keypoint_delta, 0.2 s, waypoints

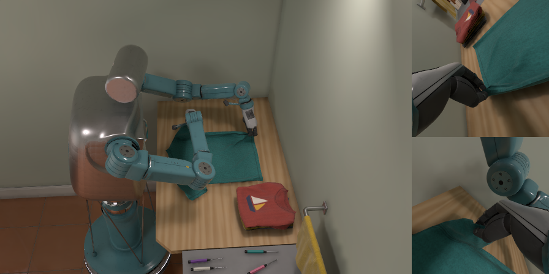R -52 1355 1429, -1 98 20, -5 -20 98, 0, tips 16 43 122, 21 56 125, 4 53 124. L 232 1390 1429, 12 97 19, -37 -14 92, 1, tips 16 -41 122, 21 -57 124, 4 -57 124. Base. Camera 2220, 1 71 71, 100 -2 0

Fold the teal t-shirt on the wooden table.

R502495481498499504497496512t501512495i499489496m501498498 L499498489504498503501497511t500490496i500507498m500503499
